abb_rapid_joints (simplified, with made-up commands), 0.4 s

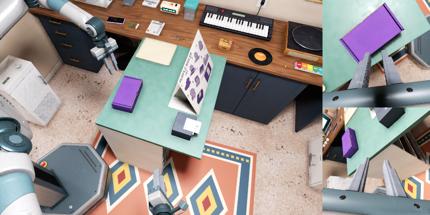R joints 36 107 -74 97 -6 51 -46, 414 -573 193, 50 66 -56, 0 -65 -76, 32. L joints 103 22 -109 97 -75 62 -17, 610 10 205, 1 -24 -97, -100 -6 0, 26. Torso joints 723. Base. Camera 284 -719 1101, 35 36 -86, 74 -68 1
T_ROB_R: MoveAbsJ [36.2,106.7,-74.0,97.4,-5.6,51.1,-46.3], v10, fine, tool0;
T_ROB_R: g_MoveTo 32.4;
T_ROB_L: MoveAbsJ [102.7,22.4,-108.6,97.1,-75.4,61.6,-16.9], v10, fine, tool0;
T_ROB_L: g_MoveTo 25.7;
Set_torso [723.1];
Set_base [0.0,0.0,0.0];

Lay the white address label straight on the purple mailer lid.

T_ROB_R: MoveAbsJ [36.2,106.8,-74.0,97.6,-5.6,50.9,-46.3], v300, fine, tool0;
T_ROB_L: MoveAbsJ [102.7,22.5,-108.6,97.1,-75.3,61.7,-16.9], v80, fine, tool0;
Set_base [-9.2,-102.9,11.9];
